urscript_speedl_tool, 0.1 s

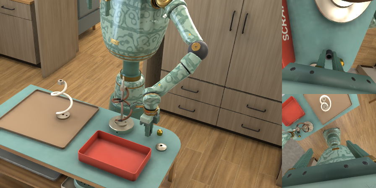R -167 590 1632, 0 100 0, -75 0 66, 110. L 103 1078 1337, 1 100 1, 49 -1 87, 20. Base. Camera 1108, 3 54 84, 100 -6 0

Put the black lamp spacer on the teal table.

speedl(in_tool([0.000, 0.000, 0.000, 0.00, 0.00, 0.00]), a=5) # right
rq_move(0) # right
speedl(in_tool([-0.005, 0.004, 0.036, 0.00, 0.00, 0.00]), a=5) # left
rq_move(231) # left
set_base([0.000, 0.000, 0.00])
